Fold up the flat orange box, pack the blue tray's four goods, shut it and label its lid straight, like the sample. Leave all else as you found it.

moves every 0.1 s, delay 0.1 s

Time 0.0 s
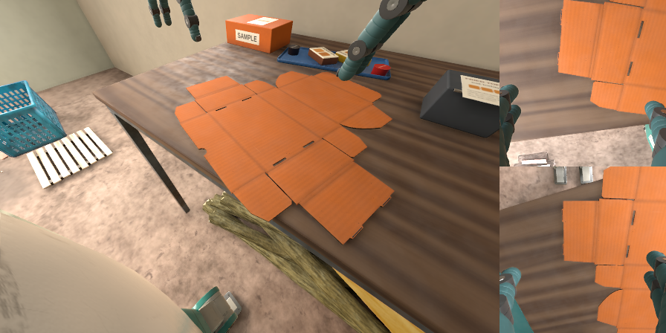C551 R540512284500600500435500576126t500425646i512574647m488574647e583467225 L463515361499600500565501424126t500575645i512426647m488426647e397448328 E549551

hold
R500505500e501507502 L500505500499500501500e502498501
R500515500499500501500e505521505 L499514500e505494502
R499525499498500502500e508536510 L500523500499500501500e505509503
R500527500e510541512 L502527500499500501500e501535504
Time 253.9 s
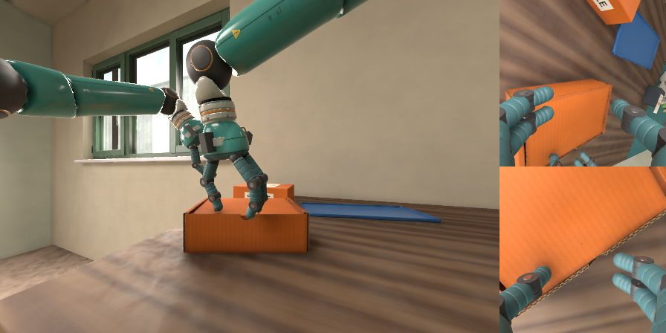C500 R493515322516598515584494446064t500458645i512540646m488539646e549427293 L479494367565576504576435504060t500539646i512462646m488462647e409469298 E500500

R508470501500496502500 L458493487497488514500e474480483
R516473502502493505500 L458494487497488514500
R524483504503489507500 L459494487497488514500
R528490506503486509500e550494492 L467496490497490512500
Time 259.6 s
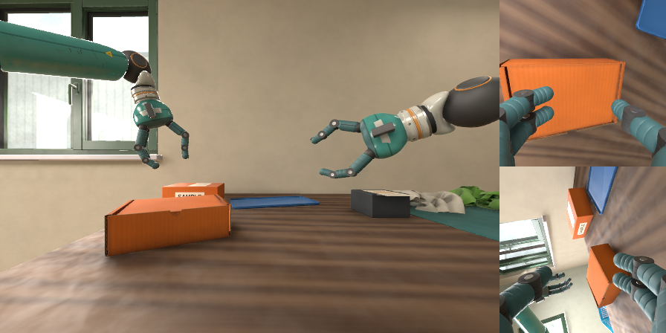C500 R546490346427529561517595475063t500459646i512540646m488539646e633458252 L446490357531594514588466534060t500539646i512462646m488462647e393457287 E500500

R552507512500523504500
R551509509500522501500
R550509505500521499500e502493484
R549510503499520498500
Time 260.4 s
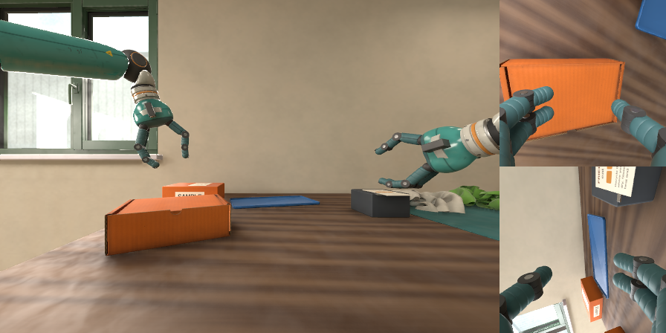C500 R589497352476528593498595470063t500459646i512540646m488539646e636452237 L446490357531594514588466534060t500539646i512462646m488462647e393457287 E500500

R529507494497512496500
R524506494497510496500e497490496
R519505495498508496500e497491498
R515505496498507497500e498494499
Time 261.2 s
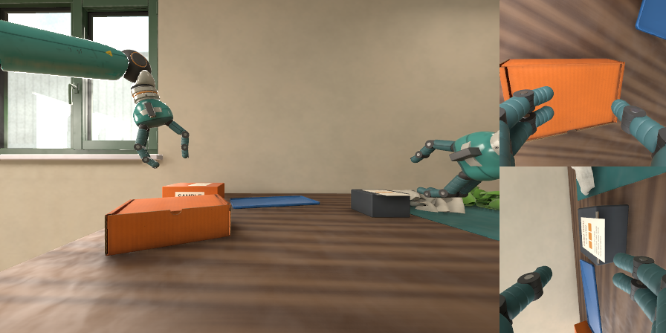C500 R607502348502534594499594466063t500459646i512540646m488539646e635446234 L446490357531594514588467534060t500539646i512462646m488462647e393457287 E500500

hold
hold
R500506504503500500500t500503500i500497500m500497500
R502513509506500499500t500512500i500488500m500488500
R504524517510499499500t500512500
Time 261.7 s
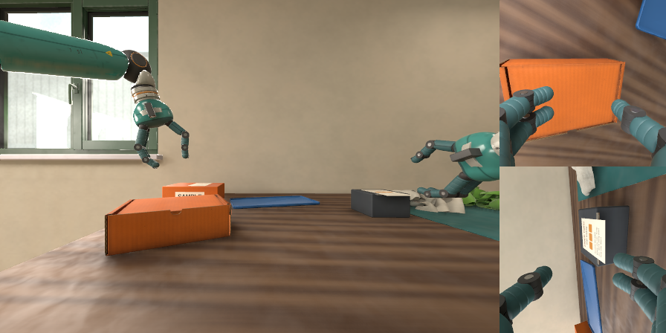C500 R608502349503533594499594467063t500460646i512539646m488539646e635448235 L446490357531594514588466534060t500539646i512462646m488462647e393457287 E500500

R505531522514499500500t500512500i500488500m500488500
R504532523514499500500t500512500i500488500m500488500
R503525523511500500500t500502500i500499500m500499500
R501514520506500499500t500506498i500496499m500496499
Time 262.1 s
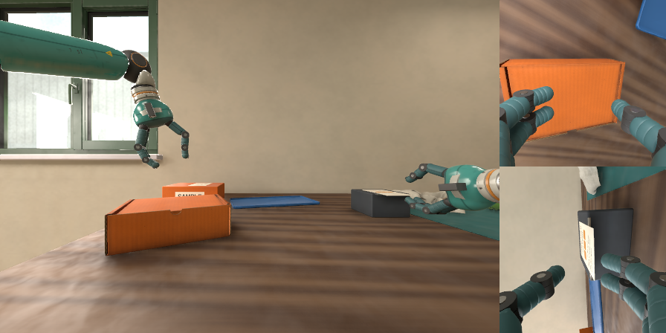C500 R609514358501516599500599484034t500474646i512525647m488525647e638469241 L446490357531594514588467534060t500539646i512462646m488462647e393457287 E500500

R500505517t500504500i500495500m500495500
R500501514i500496500m500496500
R500500511i500496501m500496501
R500500506t500503499i500498499m500498499
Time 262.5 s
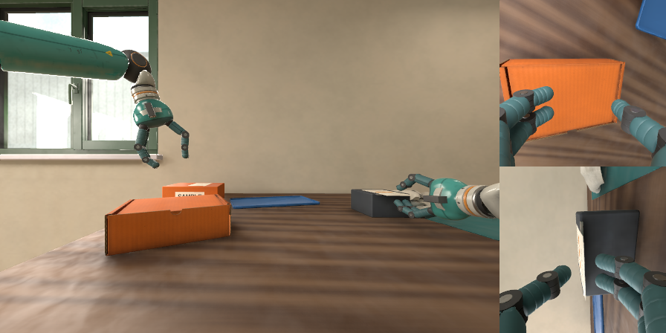C500 R610517366501510599501599490023t500480645i512520646m488520646e637480245 L446490357531594514588467534060t500539646i512462646m488462647e393457287 E500500

Rt500507497i500494498m500494498
R500500500t500501500i500499500m500499500
Rt500502501i500498501m500498501
Rt500502501i500498501m500498501
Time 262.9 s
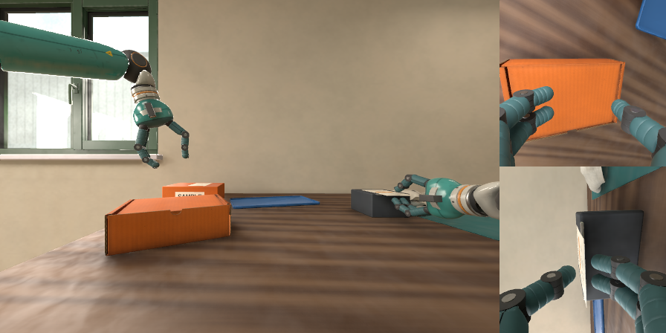C500 R610518367501511599501599489016t500484644i512517646m488517646e636481246 L446490357531594514588467534060t500539646i512462646m488462647e393457287 E500500

Ri500496500m500496500
Rt500504500i500495500m500495500
Rt500504500i500495500m500495500
Rt500504500i500496500m500496500
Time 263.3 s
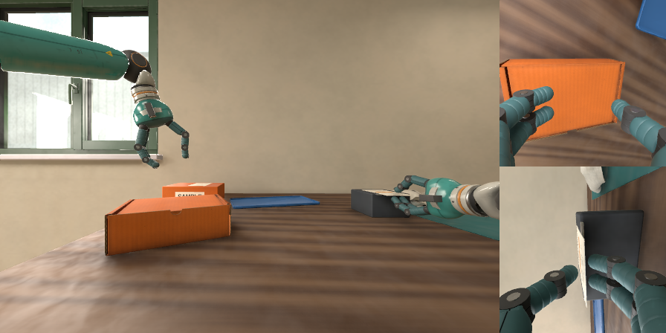C500 R610517367501511599501599489009t500487645i512513646m488513646e636481246 L446490357531594514588467534060t500539646i512462646m488462647e393457287 E500500

Rt500504500i500495500m500495500
Rt500504500i500495500m500495500
Rt500504500i500495500m500495500
Rt500501500i500499500m500499500
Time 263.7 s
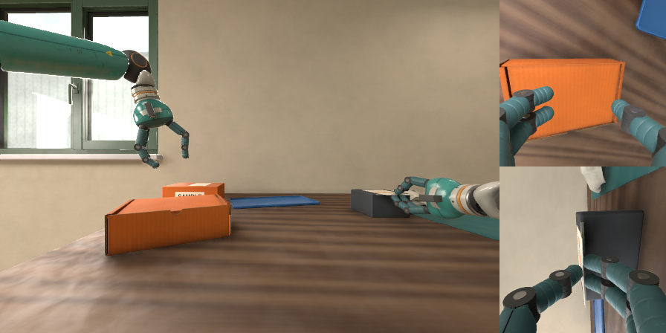C500 R610517367501511599501599489000t500492645i512508647m488507647e636481246 L446490357531594514588467534060t500539646i512462646m488462647e393457287 E500500

Rt500504498i500498498m500497498
Rt500508496i500495497m500494497
Rt500510495i500493496m500492496
Rt500509496i500493497m500493497
hold
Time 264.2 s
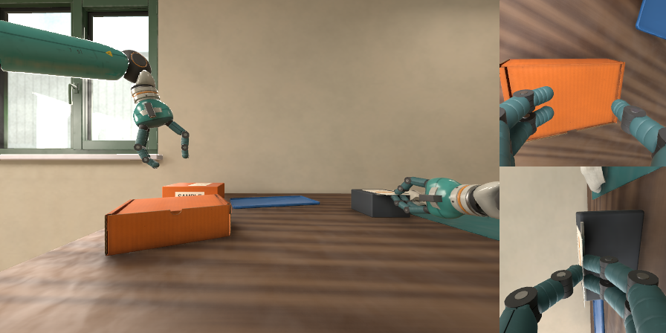C500 R610517367501511599501599489000t500493645i512507646m488507646e636481246 L446490357531594514588467534060t500539646i512462646m488462647e393457287 E500500

hold
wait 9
R500500498
R500500496
R500500493
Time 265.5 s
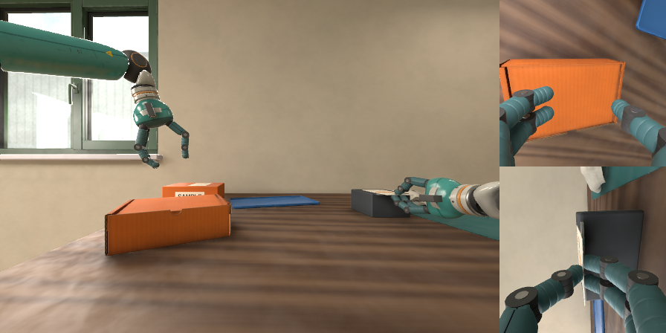C500 R610517367502511599501599489000t500493645i512507646m488507646e636481246 L446490357531594514588467534060t500539646i512462646m488462647e393457287 E500500

R500500490
R500498486m500492497
R500495484
R500486479498500500500
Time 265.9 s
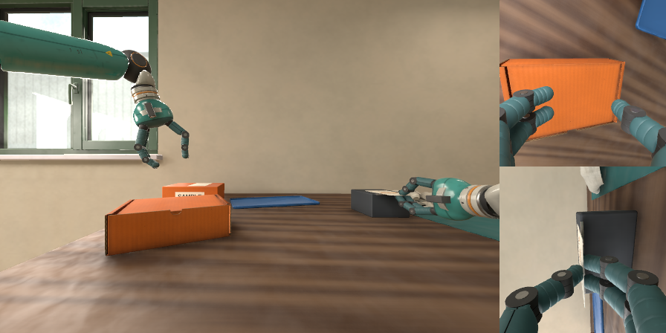C500 R610517362502511599500599489000t500493645i512507646m488506646e637479244 L446490357531594514588466534060t500539646i512462646m488462647e393457287 E500500

R500476474495500501500
R499466472491500501500
R498464473489500500500
R499470478491500500500
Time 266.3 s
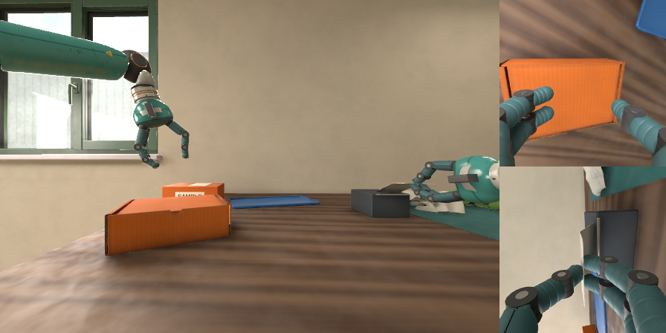C500 R610508353502518598500598482000t500493645i512507646m488506646e638459238 L446490357531594514588467534060t500539646i512462646m488462647e393457287 E500500

R500480486494500500500
R501490494
R500496499
R500500500
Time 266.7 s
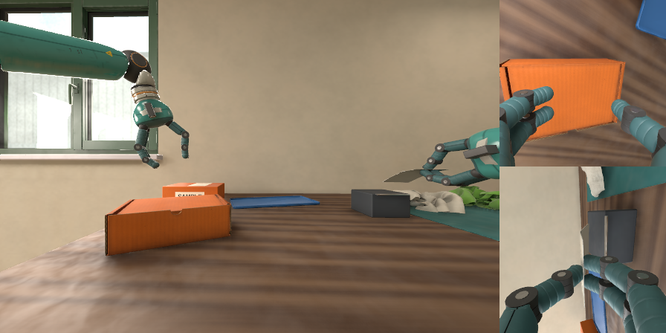C500 R609499346502527596500596473000t500493645i512507646m488506646e632440233 L446490357531594514588467534060t500539646i512462646m488462647e393457287 E500500

hold
R499500500
R493500500500499500500 L498500499500499500500
R484500499500498500500 L497500499
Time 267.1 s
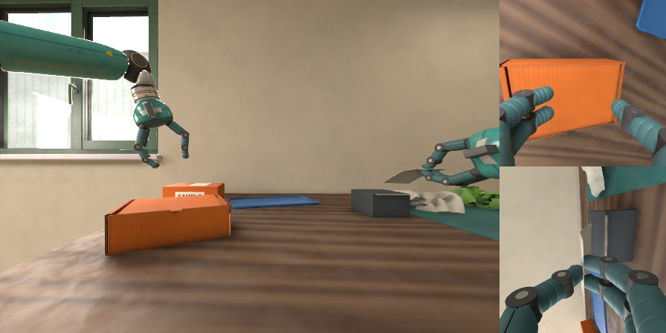C500 R609498346502527596500596473000t500493645i512507646m488506646e632440233 L446490357531594514588467534060t500539646i512462646m488462647e393457287 E500500

R470501499499498500500 L498500499500499500500
R459501498499497500500
R453501498499496500500
R452501498500496500500
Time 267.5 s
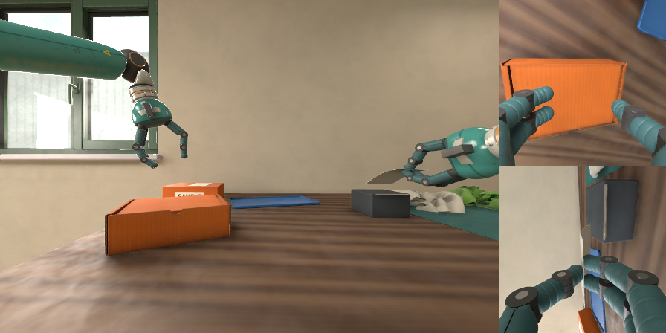C500 R595499345498528596501596472000t500493645i512507646m488506646e634445235 L445490357530594514587467535060t500539646i512462646m488462647e392457287 E500500

R452501498500496500500
R452501498500496500500
R451501498499495499500e496547529
R450501498499495499500e488543535
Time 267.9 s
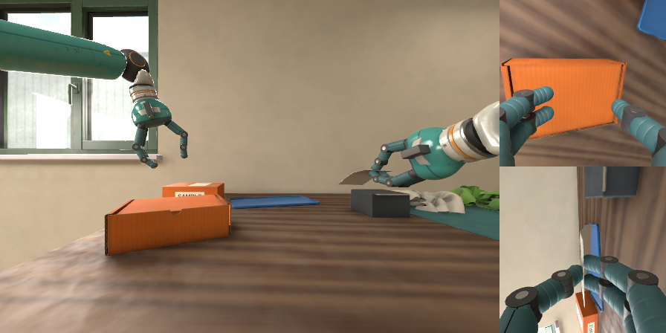C500 R573499344492529595502596471000t500493645i512507646m488506646e638468243 L445490357530594514587467535060t500539646i512462646m488462647e392457287 E500500

R451501498500496500500e483541537
R452501498500496500500
R452503497499496500500
R452501497499496500500
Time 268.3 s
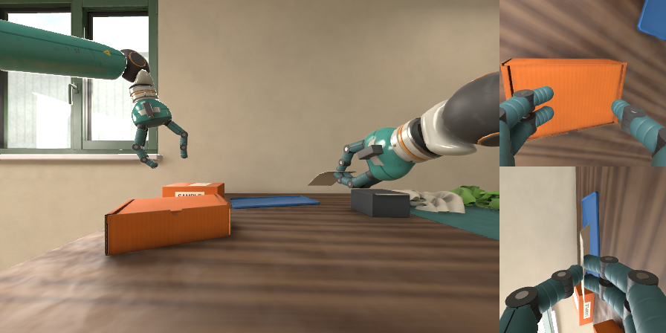C500 R555500343487530595505595471000t500493645i512507646m488506646e631486258 L445490357530594514587467535060t500539646i512462646m488462647e392457287 E500500

R452501498499496500500
R453501498500497500500
R452501498500497500500
R452501498499496500500
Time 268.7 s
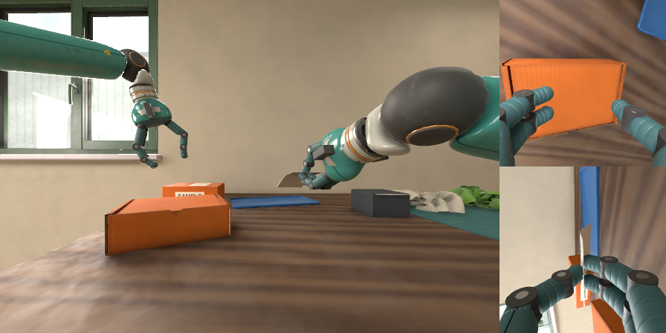C500 R531500342481531593507595470000t500493645i512507646m488506646e616497275 L445490357530594514587467535060t500539646i512462646m488462647e392457287 E500500

R452501498499496500500
R452501497499496500500
R452502497499496500500
R452501498499496500500
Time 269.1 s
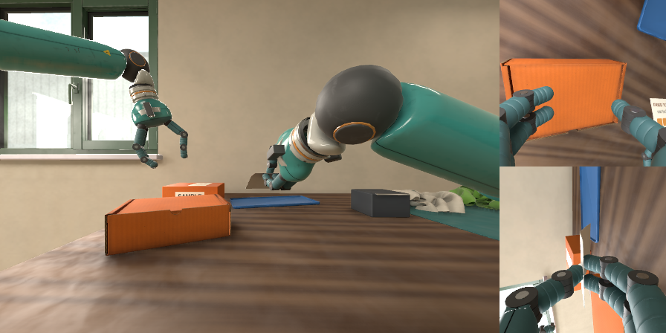C500 R510501341476532592509595469000t500493645i512507646m488506646e598503287 L445490357530594514587467535060t500539646i512462646m488462647e392457287 E500500

R452501498500496500500
R452501497500496500500
R452502497499496500500
R452501498499496500500
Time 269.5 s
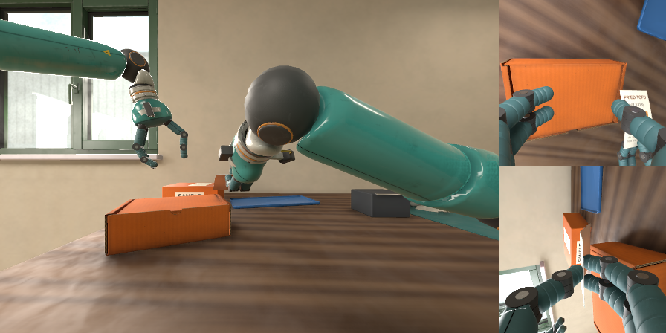C500 R488501340471533590511594469000t500493645i512507646m488506646e579505294 L445490357530594514587467535060t500539646i512462646m488462647e392457287 E500500

R453501498499496500500
R455501497499496500500
R466501498500496500500
R478500499t500509496i500493498m500492496
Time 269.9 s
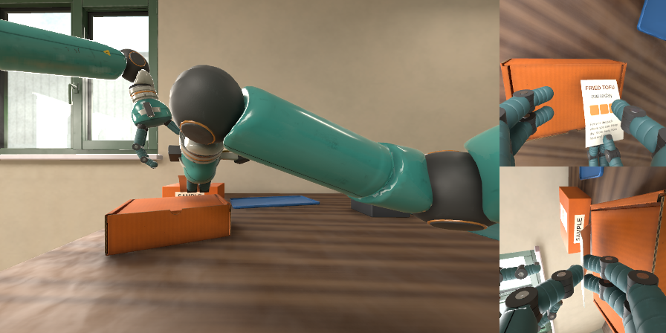C500 R468502339466534588513594468000t500493645i512507646m488506646e561504297 L445490357530594514587467535060t500539646i512462646m488462647e392457287 E500500

R490500500
hold
hold
hold
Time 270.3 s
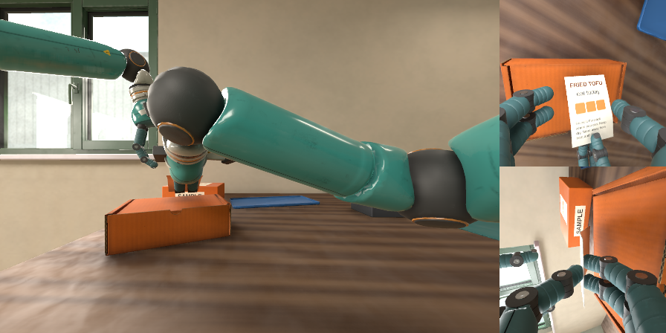C500 R464502339465534587513594469000t500493645i512507647m488506646e556503298 L445490357530594514587467535060t500539646i512462646m488462647e392457287 E500500

R500502501 L503502500499500503500t500491500i500508500m500508500
R500504502499501500500 L506505500498500505500t500488500i500512500m500512500
R500505503 L509508500497500507500t500488500i500512500m500512500
R500505502500501500500 L510509501497500507500t500487500i500512500m500512500
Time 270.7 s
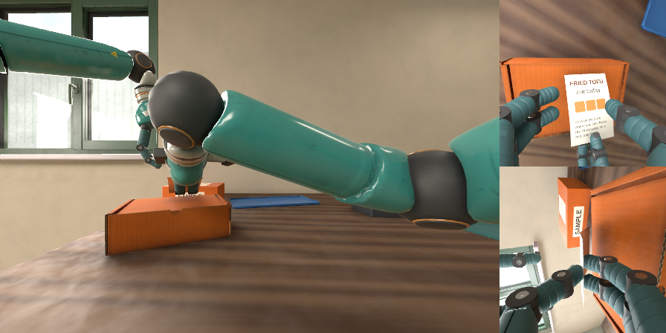C500 R464503339466534587513594468000t500493645i512507647m488506646e556503298 L447491357526596512589472536043t500530646i512470647m488470647e394457288 E500500

R500507502 L511509501497500508500t500487500i500512500m500512500
R500509501 L510509500497500508500t500488500i500512500m500512500
R500510500 L510509500497499508500t500494500i500505500m500507500
R500509500 L510509500497499508500t500496500i500505500m500506500
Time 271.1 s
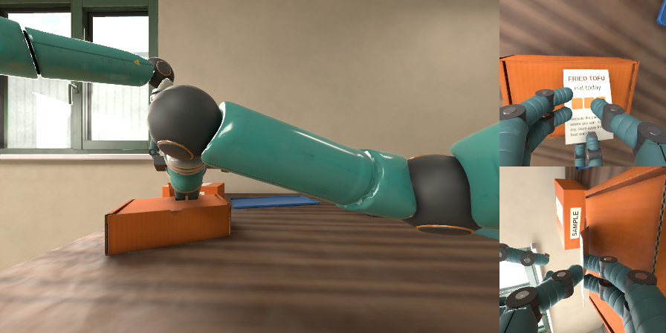C500 R464506340466534588513594468000t500493645i512507647m488506646e556505297 L451495357514599508592484537015t500516646i512483647m488483647e401456292 E500500

L511509500497500508500t500496498i500502499m500502499
L510509501497500508500t500491497i500507498m500506498
R500500500 L509507501497500507500t500498499i500501499m500502499
L508506500498500506500t500496499i500503499m500504499
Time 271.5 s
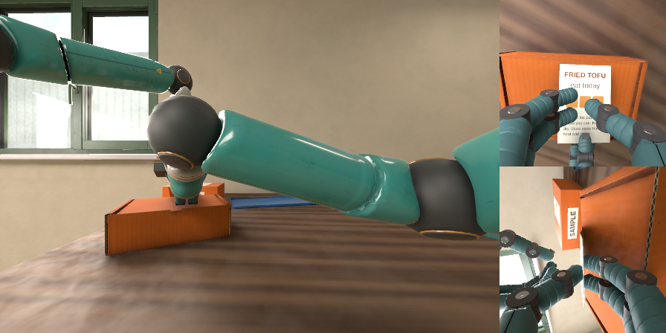C500 R464508340466534588513594468000t500493645i512507647m488506646e556506296 L455499357502600503592497538004t500509644i512488646m488488646e409456297 E500500

Lt500504502i500500501m500499501
L501501500
hold
hold
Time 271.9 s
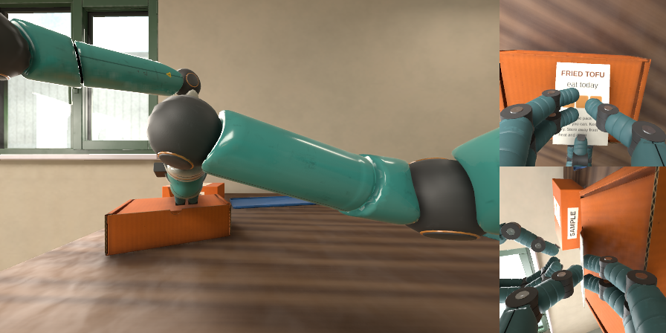C500 R464508340466534588513594468000t500493645i512507647m488506646e556506296 L456500357498600501593501538006t500512645i512488646m488488646e413456298 E500500

L499506501t500501500
L499513503
L499518504
L499519504
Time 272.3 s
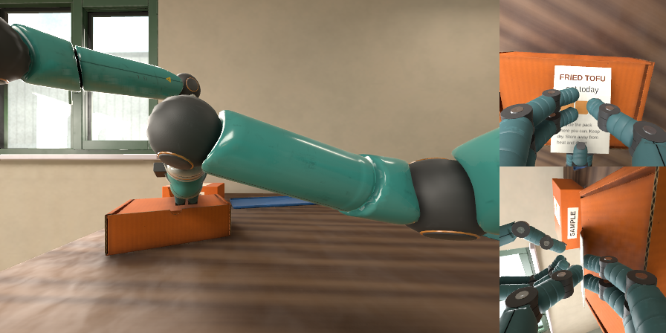C500 R464508340466534588513594468000t500493645i512507647m488506646e556506296 L456504358498600502592501538007t500513646i512488646m488488646e412457298 E500500

L499517503
L500515501
L500512500
L500510500
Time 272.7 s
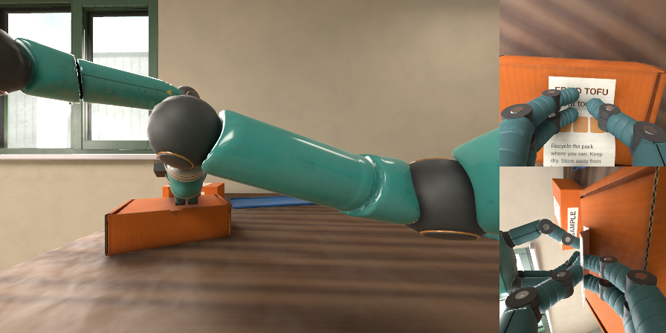C500 R464508340466534588513594468000t500493645i512507647m488506646e556506296 L456511359498600501592501538008t500513646i512488646m488488646e412461299 E500500

L500510500
L500508500
L500508500
hold
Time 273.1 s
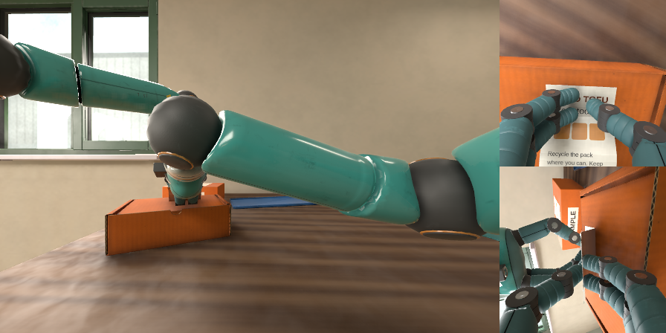C500 R464508340466534588513594468000t500493645i512506647m488506646e556506297 L456513359499600502592500538007t500512645i512488646m488488646e412463299 E500500

Lt500501501
Lt500502501i500499501
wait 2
Lm500500501
R500500502
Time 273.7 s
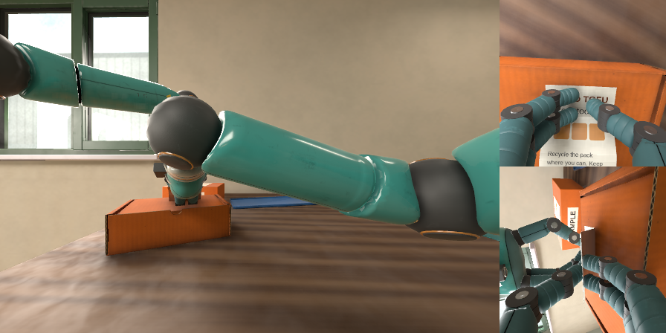C500 R464508340466534588513594468000t500493645i512506647m488506646e556506297 L456513359499600502592500538007t500512645i512488646m488488646e412463299 E500500

hold
Lt500503502
hold
hold
Rt500505498i500496499m500496499
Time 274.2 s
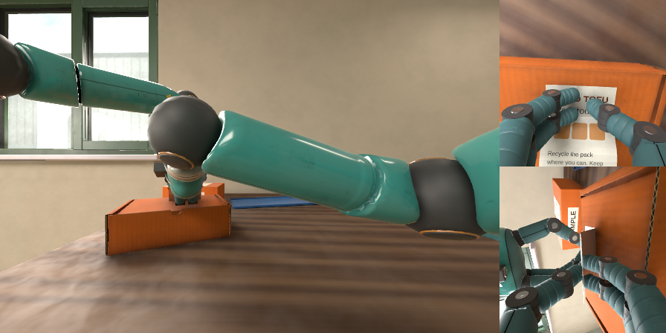C500 R464508340466534588513594468000t500493645i512506647m488506646e556506297 L456513359499600502592500538007t500512645i512489646m488488647e412463299 E500500

Rt500501500i500499500m500499500
Rt500498500i500501500m500502500
Rt500497500i500503500m500503500 Lt500504501
Rt500496500i500504500m500504500 Li500498501
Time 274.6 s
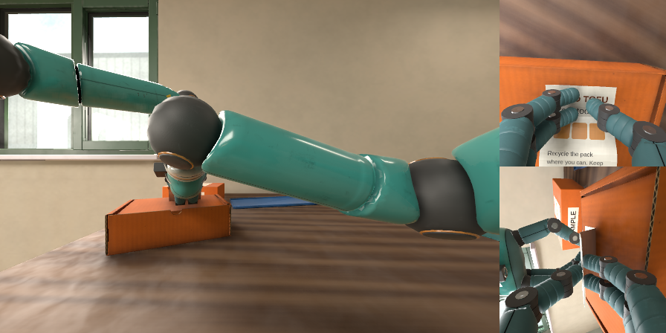C500 R464508340466534588513594468000t500492645i512507647m488507647e556506297 L456513359499600502592500538007t500512645i512488647m488488647e412463299 E500500

Rt500494500i500507499m500508500
Rt500494500m500508500
Ri500504500m500508500 Lt500504502
hold
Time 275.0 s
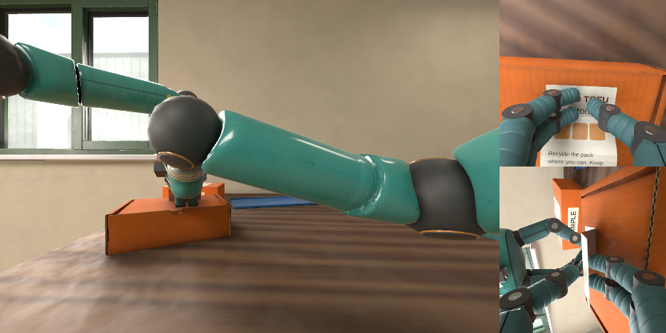C500 R464508340466534588513594468010t500486645i512514646m488513646e556506297 L456513359499600502592501538007t500513645i512489646m488488647e412463299 E500500

Li500497501
R500500501m500503501
R500498501
R500497500i500498499m500502501
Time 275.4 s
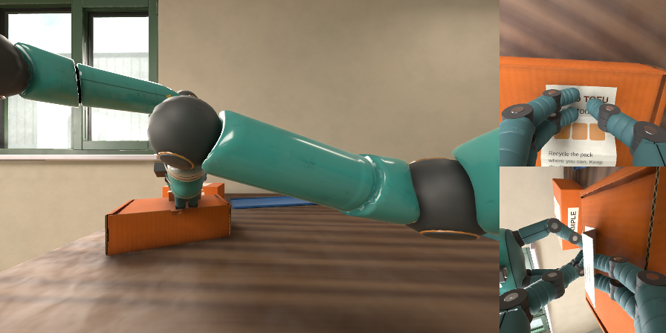C500 R464508340466534588513594468015t500484645i512516647m488517646e556506297 L456513359499600502592500538007t500513645i512489646m488488647e412463299 E500500

R501497497m500498500
R503498494m500497500 Lt500505502i500497501
R504499492 Lm500499500
R506499486
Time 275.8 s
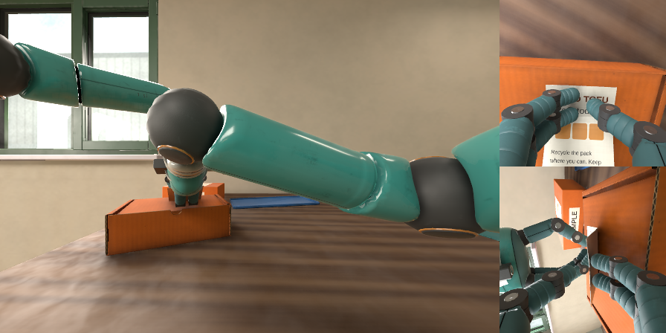C500 R465507339466534588513594468016t500484645i512517647m488517647e557505297 L456513359499600502592500538007t500513645i512489646m488488647e412463299 E500500

R509497477i500496499m500497499 Li500497501
R510496473m500496498
R508495475i500495498m500495497e500507497 Li500498501m500499501
R506497482m500495497e499506497
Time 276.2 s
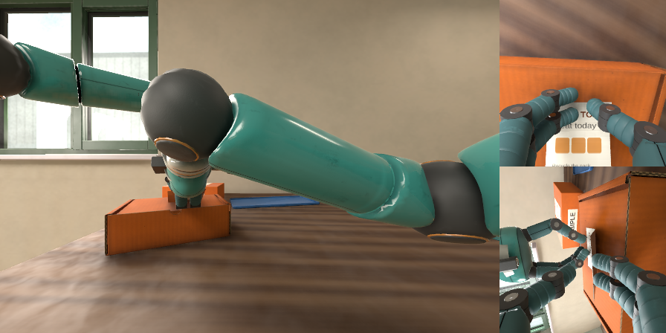C500 R468506331466534588513594468016t500484645i512517647m488518648e558507296 L456513359499600502593500538008t500513645i512487647m488489646e412463299 E500500

R503500493i500499499 Lt500504502
Ri500501501
Ri500502501m500499500
Rm500500501 Li500499501
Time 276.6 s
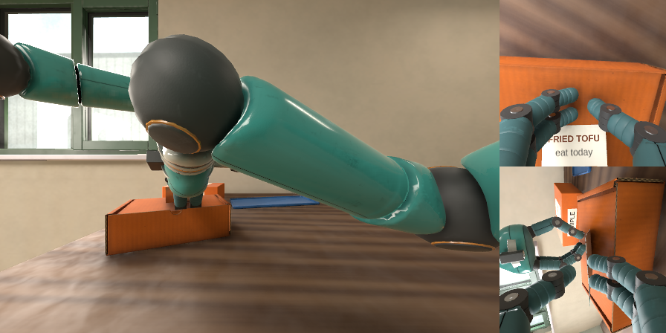C500 R470505327466534588513594468012t500484645i512513646m488513645e558508295 L456513359499600502593500538009t500514646i512487647m488488647e412463299 E500500

hold
Rm500501501
R498501501 Lt500503502
hold
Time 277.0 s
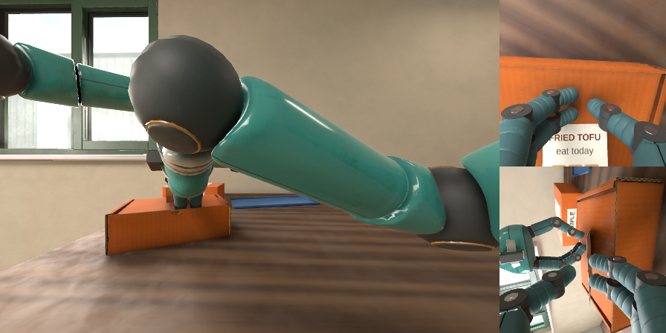C500 R470505327466534588513594468013t500484645i512515647m488513646e558508296 L456513359499600502593500538009t500514646i512488647m488488647e412463299 E500500

Rm500501500 Lm500500499
Lt500503501
Li500499500
Rm500501501 L498507500
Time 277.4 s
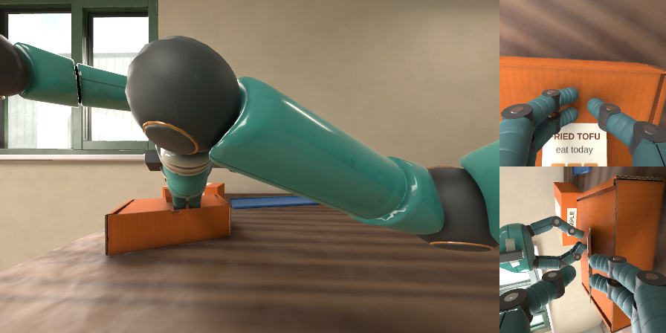C500 R470505327466534588513594468013t500484645i512515647m488514646e558508295 L456513359499600503593500538009t500513646i512487647m488488646e412463299 E500500

L499503500m500500501
L499499500t500507501i500495500m500495501
L499494501t500517500i500487500m500487500
L500488500t500525499i500480500m500480500
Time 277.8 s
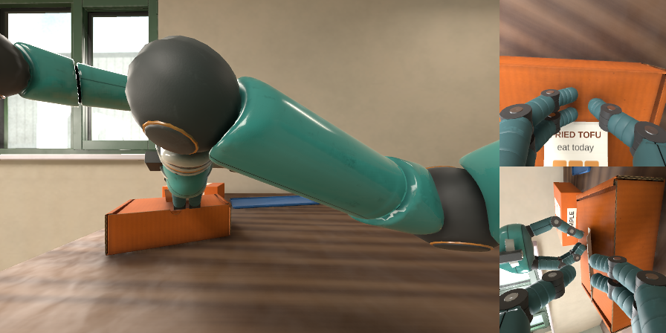C500 R470505327466534588513594468014t500484645i512515647m488515647e558508295 L456513359499600502592500538010t500514646i512487647m488488647e412462299 E500500

R500500501m500500499 L502481500t500524499i500477500m500477500
R500500502 L503478502t500523499i500474500m500473500
R499500504501500501500 L508485503499500501500t500522500i500473500m500472500
R498501505502500501500 L512496504t500521500i500475500m500475500
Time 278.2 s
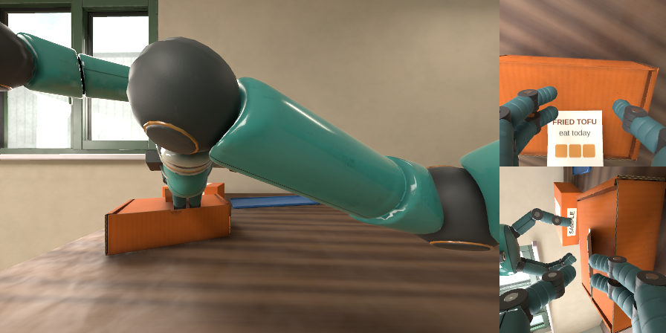C500 R470505327466534588513594468014t500484645i512515647m488515647e558508295 L456505359499600502592501538065t500544646i512462647m488462647e414459299 E500500

R498502507503500501500 L514500505i500483499m500483499
R497501508503500501500 L514500506500500501500t500508499
R497501509503500501500 L514500505500500502500
R497500510503500501500 L514500505
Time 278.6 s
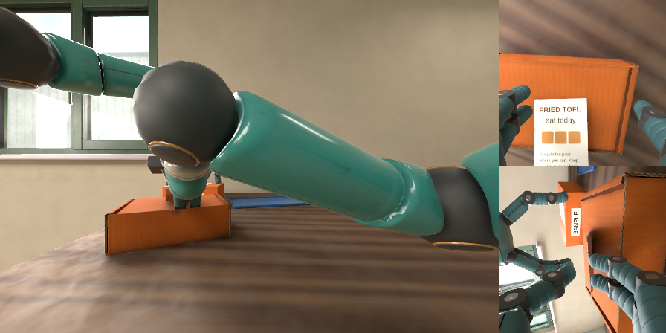C500 R469505330466530589511595472014t500484645i512515647m488515646e558508295 L462504361497600501592502538109t500564646i512437647m488438647e421458301 E500500

R497500510 L514500506500500501500
R496500510 L513500505499500501500
R496500510 L512500504
R497500509 L510500504500500501500
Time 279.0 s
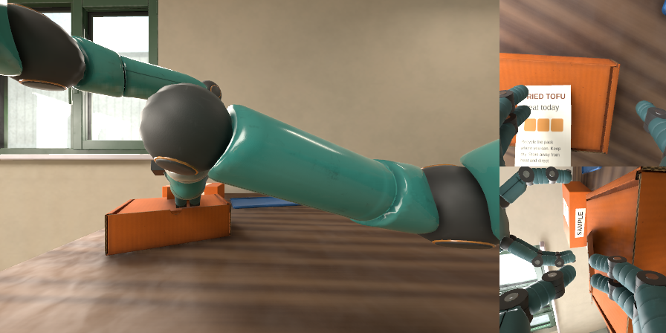C500 R467505334466528590511596474014t500484645i512515647m488515646e558508296 L468504363495600500592505538112t500565645i512436647m488437646e429458303 E500500

R498500507 L506500502
R498500506
R498500505m500500501 L500500500
hold
